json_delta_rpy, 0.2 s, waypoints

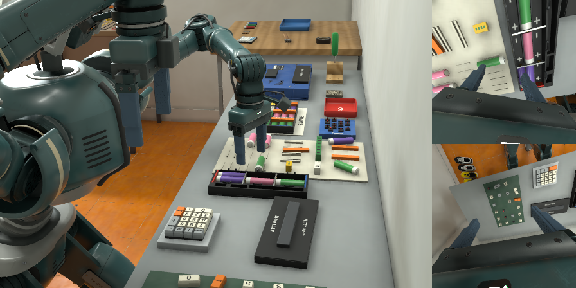R 319 -264 327, 0 0 -100, 0 100 0, 110. L 376 237 58, 1 0 -100, -44 -90 0, 75. Base. Camera 564 -907 577, -21 89 -39, 98 22 -4

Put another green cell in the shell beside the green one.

{"right": {"position": {"x": 0.0, "y": 0.0, "z": 0.1}}, "left": {"position": {"x": 12.5, "y": 20.0, "z": 0.0}, "rotation": {"roll": 0.0, "pitch": 0.0, "yaw": 19.5}}, "base": {"forward": -0.2, "left": 0.2, "turn_left": 0.0}}
